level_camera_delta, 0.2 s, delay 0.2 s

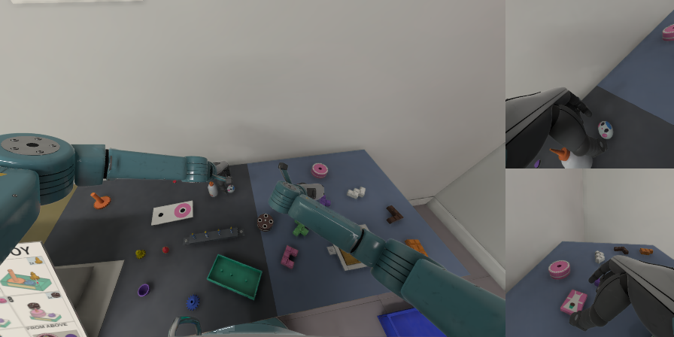R 197 553 399, 4 77 64, 100 0 -7, 44, tips 15 7 125, 15 87 125, 6 43 75. L -99 560 429, 17 98 -2, -9 0 -100, 32, tips 15 -14 125, 15 -80 125, 6 -43 74. Base. Head 0 48. Camera 604, 0 74 67, 100 0 0

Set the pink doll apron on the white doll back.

R502507501500502500501t500500500i500500500m500500500 L500499500500500500499t500500500i500500500m500500500 B500500500 E500500
